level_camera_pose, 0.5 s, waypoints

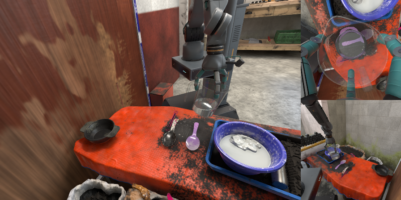R 232 325 538, -1 99 -16, -92 -7 -38, 112, tips 0 -62 147, 56 33 147, -57 34 148. Camera 1024, -7 54 84, 99 12 0
R558581384499599484408493462112t500500500i500500500m500500500

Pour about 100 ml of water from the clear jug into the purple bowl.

R552587353463592489422463449097t500523499i463477496m541482496
